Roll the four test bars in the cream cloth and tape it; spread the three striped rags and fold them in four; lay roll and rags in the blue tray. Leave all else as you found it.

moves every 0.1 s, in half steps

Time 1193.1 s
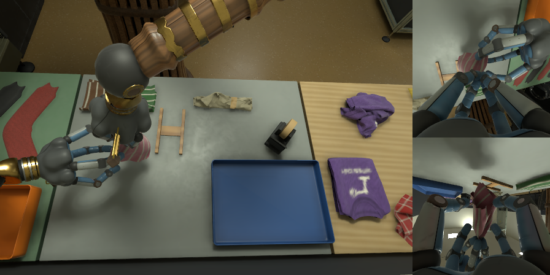C568 R443664301580547538494443582080t500450679i550500679m500550679r450500679e339617367 L454642306471596500433479429000t500507682i511500680m499487680r491498682e556536360

R508504508e510500496
hold
hold
Rt500503500i498500500m500498500r502500500
Rt500505500i495500500m500496500r505500500
R501498503t500505500m500496500
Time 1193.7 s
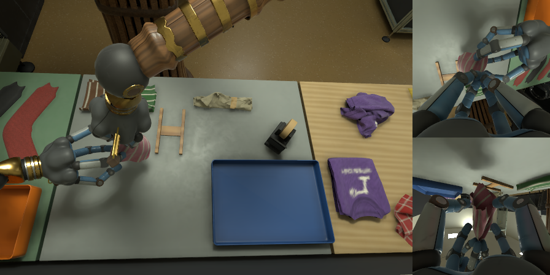C568 R443664301580547538494443582073t500454679i547500679m500547679r453500679e340617367 L454642306471596500433479429000t500507682i511500680m499487680r491498682e556536360

Rt500505500i495500500m500496500r505500500
Rt500505500i495500500m500496500r505500500
Rt500505500i495500500m500496500r505500500
Rt500505500i495500500m500496500r505500500
Rt500505500i495500500m500496500r505500500
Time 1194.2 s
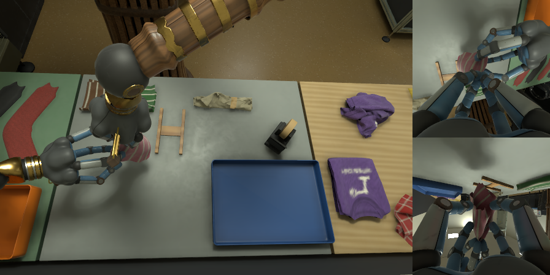C568 R444664301580547538494443582061t500461679i540500679m500542679r460500679e340617367 L454642306471596500433479429000t500507682i511500680m499487680r491498682e556536360

Rt500505500i495500500m500496500r505500500
Rt500505500i495500500m500496500r505500500
Rt500505500i495500500m500496500r505500500
Rt500505500i495500500m500496500r505500500
Rt500505500i495500500m500496500r505500500
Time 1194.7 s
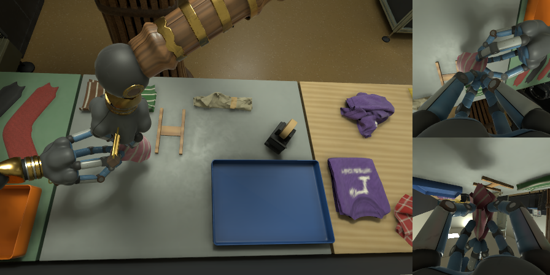C568 R444664301580547538494443582046t500470679i532500679m500536679r468500679e340617367 L454642306471596500433479429000t500507682i511500680m499487680r491498682e556536360

Rt500505500i495500500m500496500r505500500
Rt500505500i495500500m500496500r505500500
Rt500505500i495500500m500495500r505500500
Rt500505500i495500500m500495500r505500500
Rt500505500i495500500m500495500r505500500
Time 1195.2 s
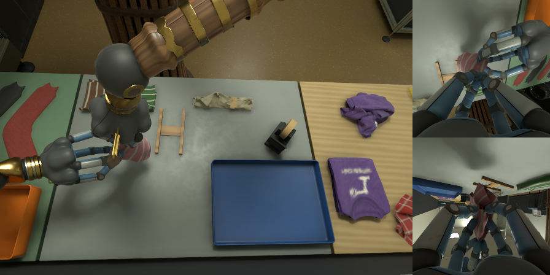C568 R444664301580547538494443582031t500478679i525500679m500529679r475500679e340617367 L454642306471596500433479429000t500507682i511500680m499487680r491498682e556536360

Rt500505500i494500500m500495500r506500500
Rt500505500i494500500m500495500r506500500
Rt500505500i494500500m500495500r506500500
Rt500505500i494500500m500495500r506500500
Rt500505500i494500500m500495500r506500500
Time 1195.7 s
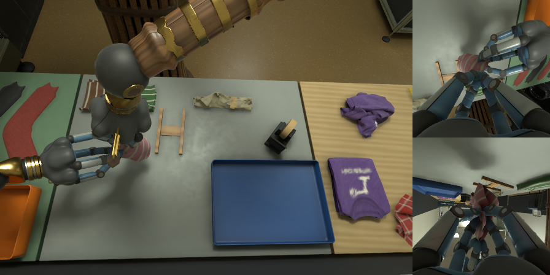C568 R444664301580547538494443582017t500486679i517500680m500522679r483500680e340617367 L454642306471596500433479429000t500507682i511500680m499487680r491498682e556536360

Rt500506500i493500499m500495500r506500499
Rt500506500i493500499m500495500r507500499
Rt500507499i492499499m500494500r507500499
Rt500508498i491499498m500494499r507500499
Rt500509499i496498497m500493499r509500500
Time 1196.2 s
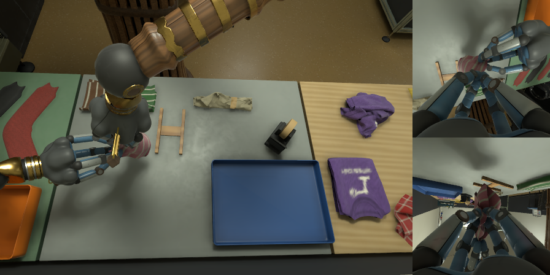C568 R444664301580547538494443582007t500490682i515502682m500517680r488501681e340617367 L454642306471596500433479429000t500507682i511500680m499487680r491498682e556536360

Rt500505498m500493499r510500500
Rt500503497i496497497m500494499r510500498
Rt500515492i480497490m499485491r519500488
Rt500525486i468498481m499473481r532500477
Rt500533480i458499471m499463472r542500467
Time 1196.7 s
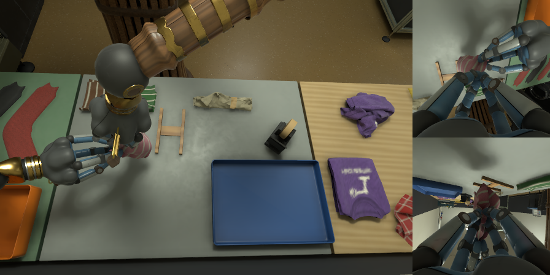C568 R444664301580547538494443582004t500491682i514503681m501515680r490500683e340617367 L454642306471596500433479429000t500507682i511500680m499487680r491498682e556536360

Rm499464473r541500468
hold
hold
hold
R501498503
hold
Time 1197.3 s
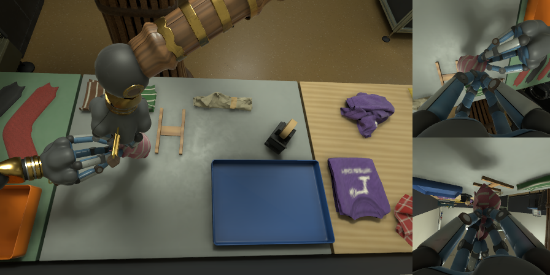C568 R444664301580547538494443582003t500492682i513503681m501514680r490500682e340617367 L454642306471596500433479429000t500507682i511500680m499487680r491498682e556536360

hold
hold
R501500503
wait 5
R501498503
hold
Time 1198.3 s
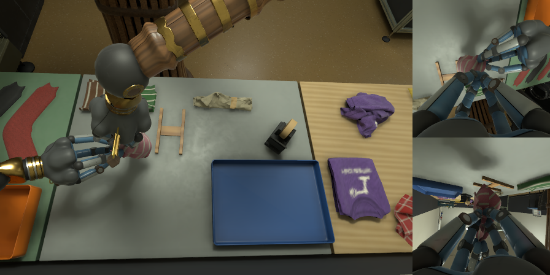C568 R444664301580547538494443582003t500492682i513503681m501514680r490500682e340617367 L454642306471596500433479429000t500507682i511500680m499487680r491498682e556536360

hold
hold
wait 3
R495486507 L493486506
R489472511 L489472511e491484496
R481460514 L484460513e492474499
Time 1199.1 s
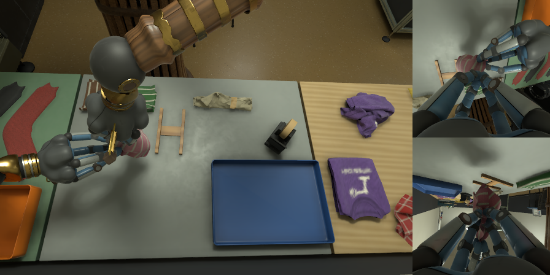C568 R443662302580547538494443582003t500492682i513503681m501514680r490500682e338617368 L453639307471596500433479429000t500507682i511500680m499487680r491498682e555534360

R479454515 L481452514e490476498
R476446516 L478446517e488478497
R475440518 L476438516e489470500
R474436520 L473436517e487470499
R473434519 L473432519
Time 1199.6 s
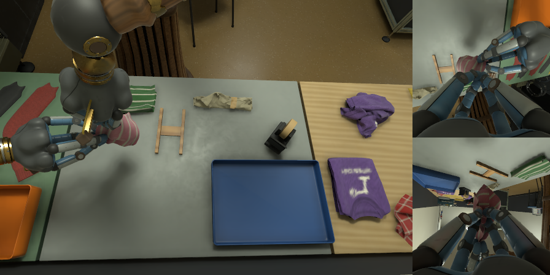C568 R436645306580547538495443582003t500492682i513503681m501514680r490500682e329615371 L446623311471596499433479429000t500507682i511500680m499487680r491498682e553524361

R473432519 L472432521e494498498
R473432519e473482502 L474434520e497506497
R475436518e474480500 L475438518e491492496
R475440518e478482500 L476438516
R478448517501498498500e483484499 L478446517e490500494
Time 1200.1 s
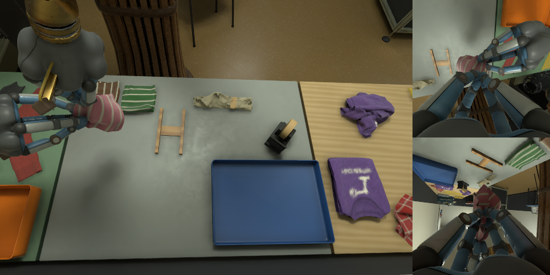C568 R429628311580547538495443582003t500492682i513503681m501514680r490500682e320611373 L439605315471596499433479429000t500507682i511500680m499487680r491498682e552519361

R481452514e486484498 L481452514e496520490
R486462512 L486464512e495516491
R490472509 L492474508
L496484505
R498494504
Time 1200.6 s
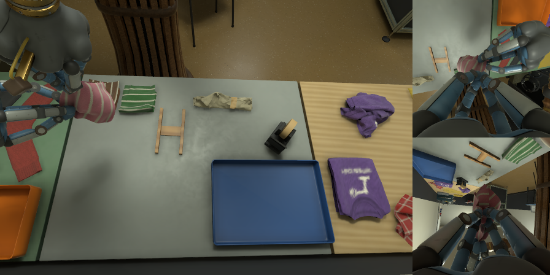C568 R426621313580547538494443582003t500492682i513503681m501514680r490500682e316609374 L436598317471596500433479429000t500507682i511500680m499487680r491498682e551520361

R501498503
hold
hold
L500498504
hold
